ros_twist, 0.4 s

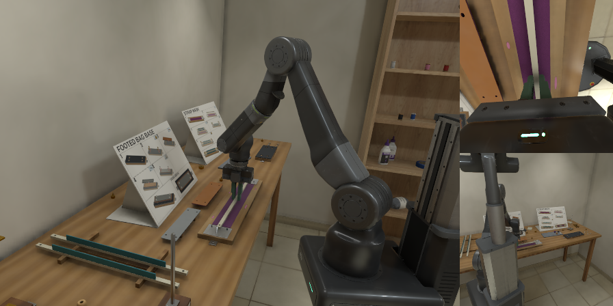R 366 -367 42, 0 0 -100, -96 27 0, 11. Base. Camera 407 722 571, 0 -95 -31, -100 -2 6

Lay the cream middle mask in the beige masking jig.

twist: {linear: {x: 0.001, y: 0.000, z: -0.016}, angular: {x: 0.00, y: 0.00, z: 0.00}}
gripper: {position: 0.000}
cmd_vel: {linear: {x: 0.000, y: 0.000}, angular: {z: 0.000}}
